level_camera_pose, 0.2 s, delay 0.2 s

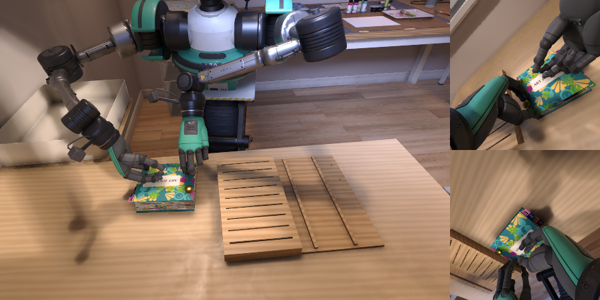R -189 488 508, 93 35 4, -35 93 -2, 11, tips 15 34 125, 23 60 125, 6 60 126, -10 40 66, -21 39 60. L -113 509 550, -1 100 0, -2 0 100, 22, tips 15 -29 124, 23 -66 125, 6 -66 125, -10 -40 64, -21 -39 58. Base. Camera 570, -2 64 77, 100 3 0
R453622377593535504465593498011t500500500i500500500m500500500r500500500l500500500 L472627387499600500498500600022t500500500i500500500m500500500r500500500l500500500 B500500500

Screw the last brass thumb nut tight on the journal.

R453623377594534504466594499014m500506500 L472628387501600499424501565023t500501500i500501500l500500501
